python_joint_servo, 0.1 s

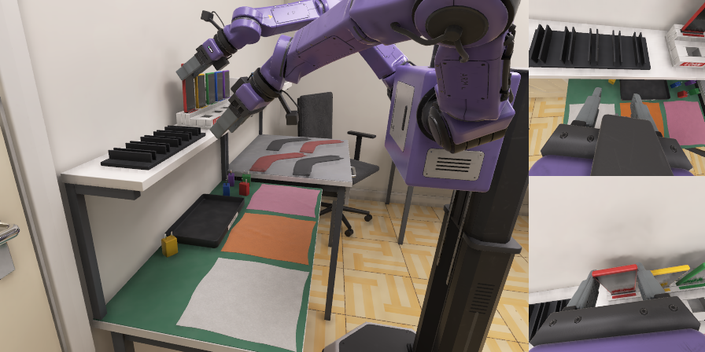R joints 141 0 41 71 92 50 54, 705 -24 1199, 82 -1 -58, -1 -100 0, 64. L joints 154 51 38 127 -85 -54 79, 534 182 1096, 69 -14 -71, -19 -98 0, 54. Torso joints 736. Base. Camera 310 873 1254, 18 -92 -35, -98 -19 2
right.servo_j([2.461, -0.009, 0.711, 1.242, 1.611, 0.875, 0.941])
right.gripper.move(0.064)
left.servo_j([2.694, 0.885, 0.665, 2.214, -1.487, -0.941, 1.374])
left.gripper.move(0.054)
torso.move(0.736)
base.move(0.000, 0.000, 0.000)

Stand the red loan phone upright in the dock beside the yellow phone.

right.servo_j([2.458, -0.009, 0.704, 1.257, 1.598, 0.861, 0.969])
right.gripper.move(0.054)
